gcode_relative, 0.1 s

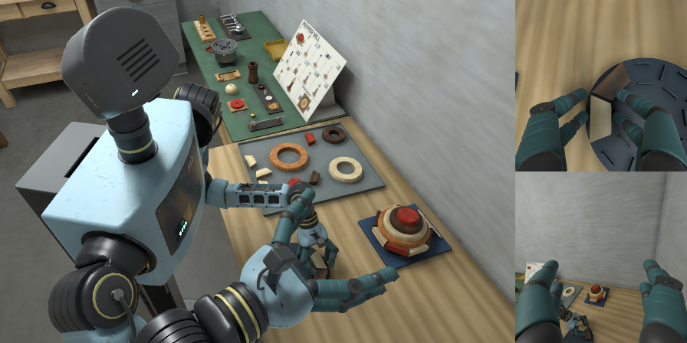R 398 -154 607, 65 76 -7, 75 -65 -11, 112, tips 19 -66 131, 19 66 131, -19 66 131, -19 -66 131. L 410 138 47, 35 -38 -86, -86 -50 -13, 38, tips 19 27 131, 19 -27 131, -19 -26 131, -19 26 131. Base. Camera 354 -407 984, -15 68 -72, 98 20 -2

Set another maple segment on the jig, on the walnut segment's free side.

T2 G91 G1 X0.0 Y-0.1 Z2.3 A0.0 B0.0 C0.0 S38.2
